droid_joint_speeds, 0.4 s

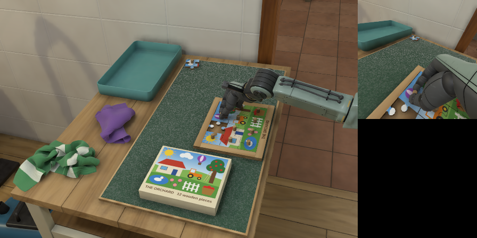R joints -25 -3 99 -28 -62 81, 573 151 864, 28 31 -91, 75 -67 0, 2, tips 21 42 149, 22 71 150, 8 54 76, -13 52 67. Torso joints 760. Camera -191 860 1674, 64 -44 -62, -60 -80 -6

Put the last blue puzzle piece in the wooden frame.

[0.08, 0.09, 0.20, 0.10, -0.23, -0.20, 0.87, -0.003, -0.027, 0.001, -0.005, 0.024, 0.000, 0.000, 0.000, 0.011, 0.000, -0.008, 0.017, 0.000]
